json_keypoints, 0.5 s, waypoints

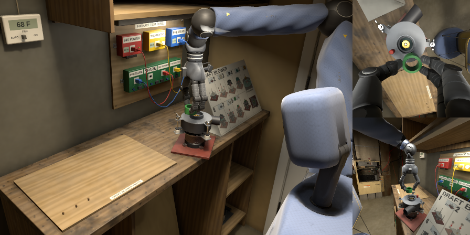R 625 -289 205, 0 1 -100, -93 38 0, 41, tips 0 -32 176, 15 31 178, -15 32 178. Base. Camera -30 583 654, 58 -70 -42, -76 -65 4
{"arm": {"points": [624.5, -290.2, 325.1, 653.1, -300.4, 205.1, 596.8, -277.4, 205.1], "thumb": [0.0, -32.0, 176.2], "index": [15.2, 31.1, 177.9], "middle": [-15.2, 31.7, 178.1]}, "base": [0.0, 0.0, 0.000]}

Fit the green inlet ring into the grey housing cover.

{"arm": {"points": [626.9, -336.9, 315.7, 649.6, -343.4, 195.8, 605.8, -329.2, 195.6], "thumb": [0.0, -22.6, 174.1], "index": [15.2, 24.5, 175.9], "middle": [-15.2, 23.9, 176.2]}}
